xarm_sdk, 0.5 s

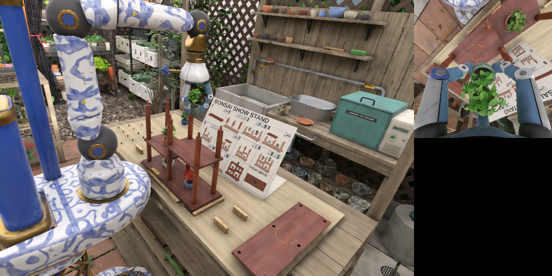R 351 -82 351, 0 0 -100, 92 38 0, 39, tips 0 -28 146, 23 13 146, -24 14 145. Base. Camera -127 -695 640, 60 66 -46, 77 -64 8
arm.set_servo_cartesian([351.0, -81.5, 351.4, 180.0, 0.2, 112.6])
arm.set_gripper_position(232)
arm.move_thumb(0.0, -27.5, 146.1)
arm.move_index(23.4, 13.3, 145.8)
arm.move_middle(-24.0, 13.9, 145.4)
base.move(0.0, 0.0, 0.0)

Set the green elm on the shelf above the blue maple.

arm.set_servo_cartesian([344.7, -105.6, 253.3, 180.3, 0.5, 112.5])
arm.set_gripper_position(143)
arm.move_thumb(0.0, -18.2, 143.2)
arm.move_index(11.0, 6.4, 141.0)
arm.move_middle(-12.3, 7.3, 141.1)
base.move(-0.1, 0.2, 0.0)
